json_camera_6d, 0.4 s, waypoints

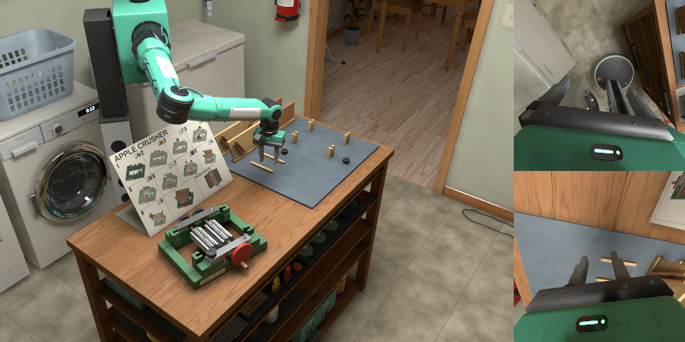R 45 -44 1852, 0 82 58, -96 -17 24, 44. L -228 -748 2290, 0 82 58, 22 56 -80, 110. Base. Camera 1138, 0 -82 -58
{"right": {"position": [0.045, -0.044, 1.852], "rotation": [-0.293, 0.550, -0.782, -0.956, -0.167, 0.240], "gripper": 0.044}, "left": {"position": [-0.228, -0.748, 2.290], "rotation": [0.976, -0.124, 0.182, 0.220, 0.563, -0.796], "gripper": 0.110}, "base": [0.000, 0.000, 0.000]}

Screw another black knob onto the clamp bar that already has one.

{"right": {"position": [0.093, -0.113, 1.966], "rotation": [0.191, 0.564, -0.804, -0.982, 0.115, -0.153], "gripper": 0.044}, "left": {"position": [-0.229, -0.748, 2.291], "rotation": [0.976, -0.124, 0.182, 0.220, 0.563, -0.797], "gripper": 0.110}, "base": [0.000, 0.000, 0.000]}
